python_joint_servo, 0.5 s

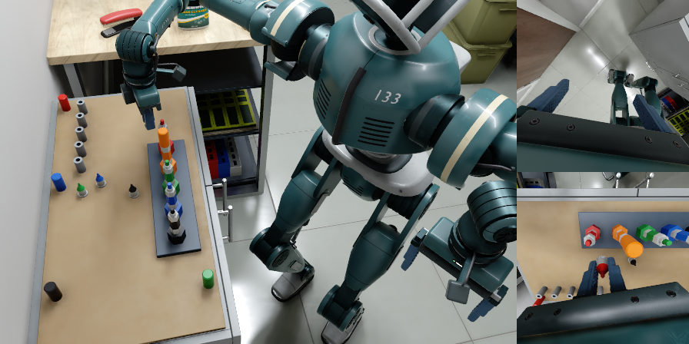R joints 81 89 -78 120 -89 93 -128, 343 -400 162, 1 0 -100, 35 94 0, 18. L joints -2 110 22 130 -61 92 -136, 298 320 276, 0 0 -100, 0 -100 0, 110. Torso joints 377. Base. Camera 751 322 939, -48 -43 -77, -70 71 4
right.servo_j([1.419, 1.554, -1.354, 2.102, -1.548, 1.620, -2.238])
right.gripper.move(0.018)
left.servo_j([-0.029, 1.928, 0.385, 2.263, -1.073, 1.599, -2.367])
left.gripper.move(0.110)
torso.move(0.377)
base.move(0.000, 0.000, 0.000)

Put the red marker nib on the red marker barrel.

right.servo_j([1.403, 1.681, -1.343, 2.212, -1.517, 1.607, -2.510])
right.gripper.move(0.000)
left.servo_j([-0.026, 1.926, 0.385, 2.264, -1.074, 1.600, -2.366])
